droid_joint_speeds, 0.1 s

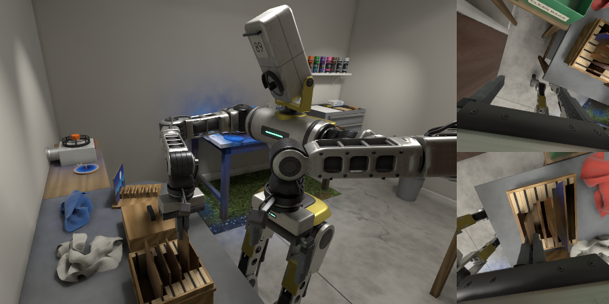R joints 86 10 -88 80 -94 91 -10, 461 12 191, 0 0 -100, 98 -17 0, 3. L joints 130 60 -125 112 -72 84 -135, 400 280 280, 0 0 -100, 0 -100 0, 110. Torso joints 464. Base. Camera 737 530 650, -59 -72 -35, -78 62 4

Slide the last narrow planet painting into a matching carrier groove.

[-0.11, -0.01, -0.08, -0.02, -0.09, -0.11, -0.01, 1.00, 0.00, 0.00, 0.00, 0.00, 0.00, 0.00, 0.00, 0.00, 0.000, 0.000, 0.000, 0.00]
